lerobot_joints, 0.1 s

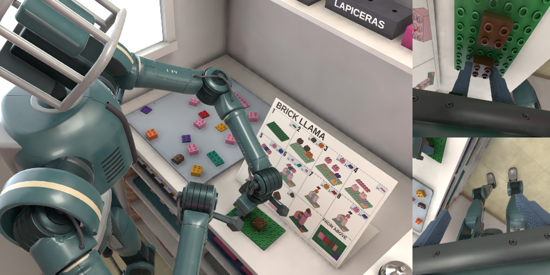R joints 50 38 -59 132 -106 97 -95, 297 -77 214, -7 26 -96, -5 -96 -26, 110. L joints 68 17 -103 73 -100 86 15, 426 122 31, -24 24 -94, -71 -70 0, 30. Torso joints 491. Base. Camera 347 -661 1120, -3 70 -71, 100 3 -1
{"right_j1.pos": 49.6, "right_j2.pos": 38.1, "right_j3.pos": -59.4, "right_j4.pos": 132.1, "right_j5.pos": -105.9, "right_j6.pos": 97.4, "right_j7.pos": -95.0, "right_grip.pos": 100, "left_j1.pos": 68.5, "left_j2.pos": 17.1, "left_j3.pos": -102.8, "left_j4.pos": 72.9, "left_j5.pos": -100.1, "left_j6.pos": 85.6, "left_j7.pos": 14.8, "left_grip.pos": 27, "t1.pos": 490.9, "forward.pos": 0.0, "left.pos": 0.0, "turn_left.pos": 0.0}

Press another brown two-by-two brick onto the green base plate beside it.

{"right_j1.pos": 49.8, "right_j2.pos": 38.0, "right_j3.pos": -59.3, "right_j4.pos": 132.3, "right_j5.pos": -105.7, "right_j6.pos": 97.6, "right_j7.pos": -94.8, "right_grip.pos": 100, "left_j1.pos": 68.6, "left_j2.pos": 18.0, "left_j3.pos": -102.8, "left_j4.pos": 74.3, "left_j5.pos": -100.1, "left_j6.pos": 85.3, "left_j7.pos": 15.3, "left_grip.pos": 40, "t1.pos": 490.0, "forward.pos": -0.1, "left.pos": -0.2, "turn_left.pos": 0.0}
